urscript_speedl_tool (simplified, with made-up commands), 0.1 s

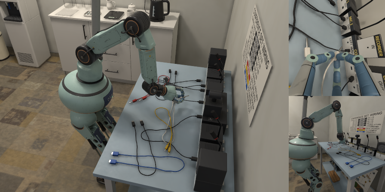R 223 950 1188, 76 54 35, 60 -41 -69, 8, tips 0 -15 145, 6 3 142, -12 7 145. Base. Camera 1027, 0 62 78, 100 0 0

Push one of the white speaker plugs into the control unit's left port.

speedl(in_tool([0.052, -0.031, 0.058, -0.57, -0.25, 0.37]), a=5)
rq_move(255)
set_thumb([0.000, 0.000, 0.000])
set_index([0.000, 0.000, 0.000])
set_middle([0.000, 0.000, 0.000])
set_base([0.000, 0.000, 0.00])
